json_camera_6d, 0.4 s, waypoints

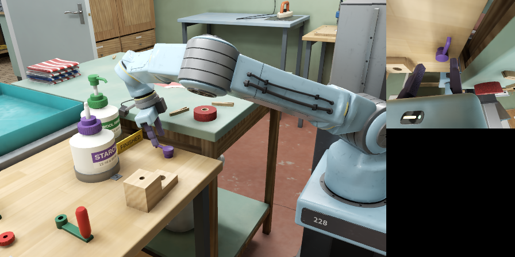R -95 11 947, 32 88 36, 16 -43 89, 53. Base. Camera 475, -4 -90 -43
{"arm": {"position": [-0.095, 0.011, 0.947], "rotation": [-0.932, 0.230, 0.281, 0.164, -0.426, 0.890], "gripper": 0.053}, "base": [0.000, 0.000, 0.000]}

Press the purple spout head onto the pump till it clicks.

{"arm": {"position": [-0.071, 0.050, 0.953], "rotation": [-0.930, 0.229, 0.289, 0.169, -0.430, 0.887], "gripper": 0.053}, "base": [0.000, 0.000, 0.000]}
